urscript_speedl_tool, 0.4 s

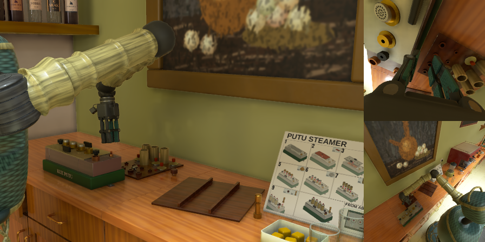R -298 388 1641, 9 98 -19, 57 11 82, 32. Base. Camera 536, 0 19 98, 100 -1 0

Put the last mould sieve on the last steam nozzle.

speedl(in_tool([-0.104, 0.159, 0.100, 0.14, -0.37, -0.25]), a=5)
rq_move(181)
set_base([0.000, 0.000, 0.000])
